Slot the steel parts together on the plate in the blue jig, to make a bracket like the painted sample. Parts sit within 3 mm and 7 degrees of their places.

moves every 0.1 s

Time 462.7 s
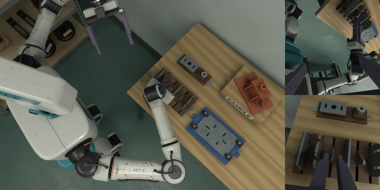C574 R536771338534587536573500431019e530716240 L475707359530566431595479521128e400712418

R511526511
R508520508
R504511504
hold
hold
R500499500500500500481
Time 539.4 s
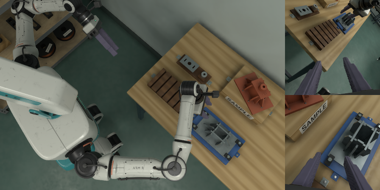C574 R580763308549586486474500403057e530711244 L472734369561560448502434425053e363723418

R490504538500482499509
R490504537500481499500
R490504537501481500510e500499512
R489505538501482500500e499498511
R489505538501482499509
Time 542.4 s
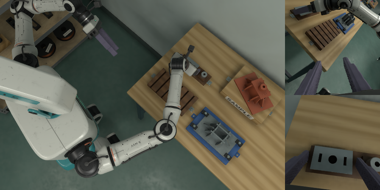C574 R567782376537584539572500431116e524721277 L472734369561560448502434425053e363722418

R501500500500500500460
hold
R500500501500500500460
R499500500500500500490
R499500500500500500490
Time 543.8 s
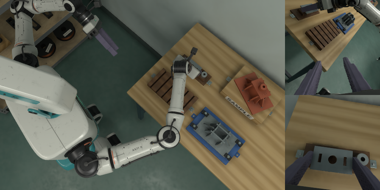C574 R569775368538584539572500431095e526718270 L472734369561560448502433425053e363722418

R515484453
R515485452500500500500
R514486451
R514487451
R515487451
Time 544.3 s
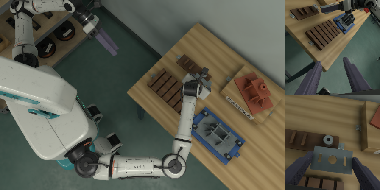C574 R577768341538584540572500431095e530716244 L472734369561560448502433425053e363722418

R515487451
R515487451
R514488451
R514488452
R515488452
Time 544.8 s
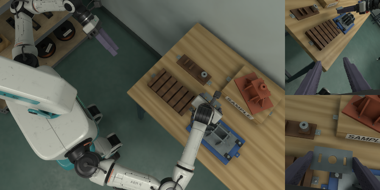C574 R584762316538584540572500431095e527714222 L472734369561560448502433425053e363722418

R515489451
R515490451
R515493451
R514497452
R512505459
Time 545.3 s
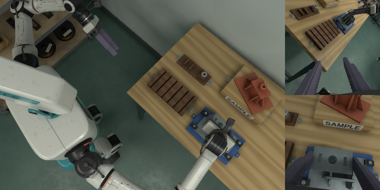C574 R593758287538584540572500431095e520714206 L472734369561560448502433425053e363722418

R509511468
R505512482
R502508494
R500504500
hold
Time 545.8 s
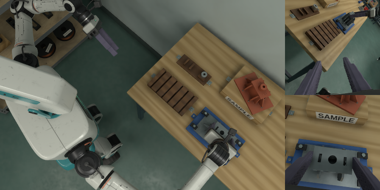C574 R595762280538584539572500431095e517716201 L472734369561560448502434425053e363722418

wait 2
R500500500
hold
R500502499
R500503499
R500503500
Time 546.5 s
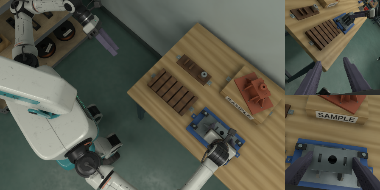C574 R595764280538584539572500431095e517716201 L472734369561560448502434425053e363722418

R500503500
R499503500
R500503500
R500502500
hold
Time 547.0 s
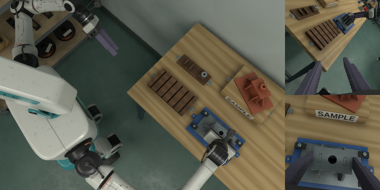C574 R595765280538584539572500431095e516716201 L472734369561560448502434425053e363722418

hold
R500501500500500500513
hold
hold
hold
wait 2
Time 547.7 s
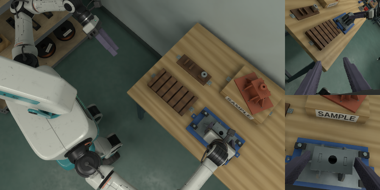C574 R595765280538584539572500431108e516716201 L472734369561560448502434425053e363722418

R497495498
R494485495
R490477502500500500492
R486475519
R486481535500500500484e511492516 Le501500500
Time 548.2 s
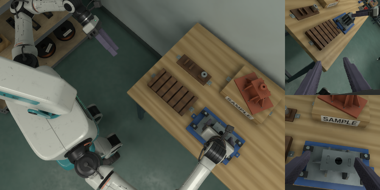C574 R590756285538584540572500431108e516715201 L472733369561560448502434425053e363722418

R488492545
R490501548500500500486
R490507549
R492509549500499500493
R493510549
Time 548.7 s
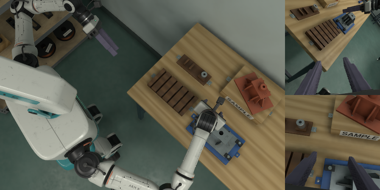C574 R585758311537584539573500431077e525713217 L472734369561560448502434425053e363722418

R493510548500500500492e511499536
R493511548e509498536
R493511548501500499492 Le499497500
R493511548
R494513547500500500493
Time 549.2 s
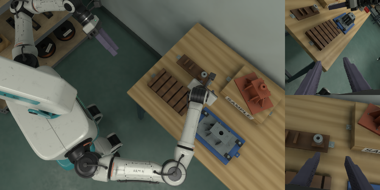C574 R581764338537584540572500431054e530714239 L472733369561560449502434425053e362722418

R495514547
R497514540
R500513528
R502510515
R502505506
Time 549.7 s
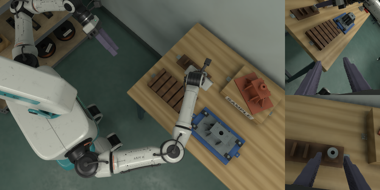C574 R580771355537584539572500431054e530716257 L472734369561560448502434425053e362722418

R501501501501500500497
R500500500500500500497
hold
hold
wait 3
R504510504
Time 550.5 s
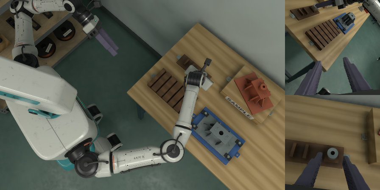C574 R581771355537584539572500431051e529717258 L472734369561560448502434425053e362722418

R508519509
R509523510
R509519509501500499500
R505511505
hold
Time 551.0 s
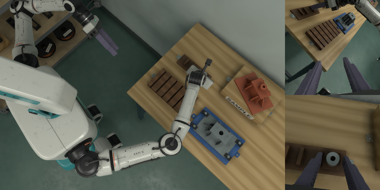C574 R585780359537584540572500431051e528721264 L472734369561560448502434425053e362722418

hold
R501500499500500500460
R501501500500500500460
R500501501500500500460
hold
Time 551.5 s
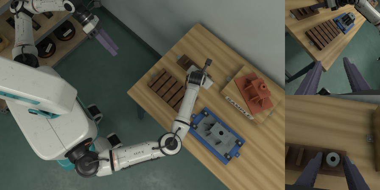C574 R585781359538584540572500431045e528721264 L472734369561560448502434425053e362722418

hold
R500500499500500500466
hold
hold
R501500500
hold
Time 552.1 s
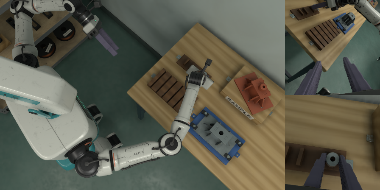C574 R585781359538584540572500431031e528721264 L472734369561560448502434425053e362722418

hold
hold
R500500500
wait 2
R500488497
R501476491
R503470475
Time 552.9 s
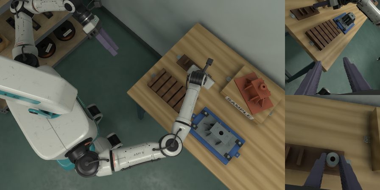C574 R585776357538584540572500431031e529719262 L472734369561560448502433425053e362722418

R505472461
R506477452
R506481450
R506485449
R507487448
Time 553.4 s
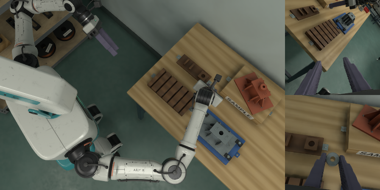C574 R588764332538583540572500431031e530715238 L472734369561560448502433425053e362722418

R507488448
R507488448
R507489448
R507490448
R507491448
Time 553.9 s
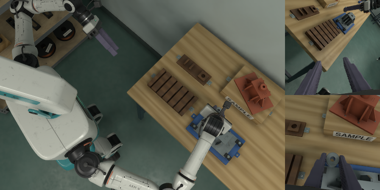C574 R592758303538583540572500431031e524714215 L472734369561560448502433425053e362722418

R507492449
R506496453
R505500461
R503504477
R501505492
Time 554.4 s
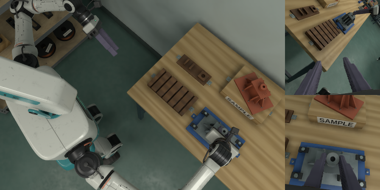C574 R595757280538583540573500431031e517715202 L472734369561560448502434425053e362722418

R500504499
hold
hold
hold
R500501500
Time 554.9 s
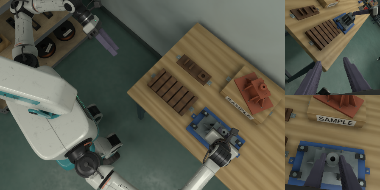C574 R595758280538584540572500431031e517715202 L472734369561560448502434425053e362722418

R500502500
R500503500
R500504500
R500504500
R500504500
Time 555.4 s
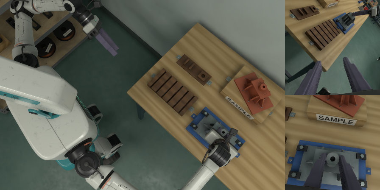C574 R595760280538584540572500431031e517715201 L472734369561560448502434425053e362722418

R500504500
R500504500
R500503500
hold
hold
R500502499499500501513
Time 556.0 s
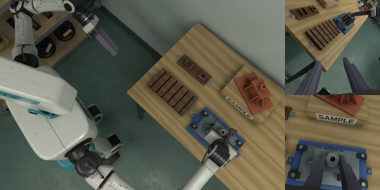C574 R595761280538583540572500431031e517716201 L472734369561560448502434425053e362722418

hold
hold
hold
hold
hold
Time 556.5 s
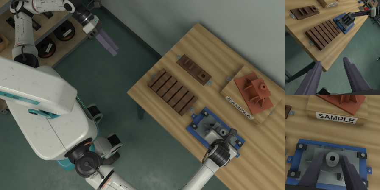C574 R595762280537584539572500431044e517716202 L472734369561560448502434425053e362722418

R497494498
R493484493
R487473487
R482465483
R478463480
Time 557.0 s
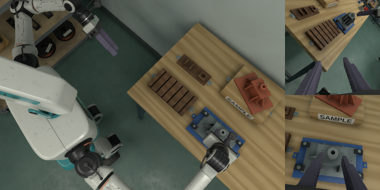C574 R591753276537584539572500431044e513714197 L472734369561560448502434425053e362722418

R475464479
R477471482
R483480487
R491488492
R496496497
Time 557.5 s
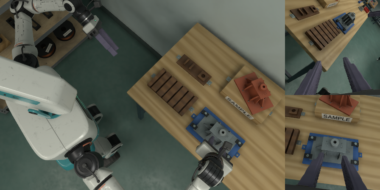C574 R580737266538584539572500431044e508712190 L472734369561560448502433425053e362722418

R499499500
R500500500500500500500
hold
hold
hold
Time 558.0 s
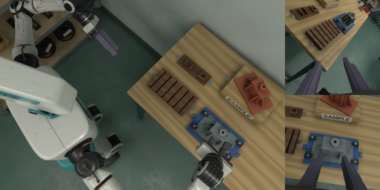C574 R579737266538584539572500431044e507712190 L472734369561560448502434425053e362722418

hold
hold
hold
hold
hold
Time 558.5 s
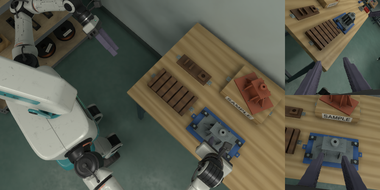C574 R580737266537584539572500431044e507712190 L472734369561560448502434425053e362722418

done
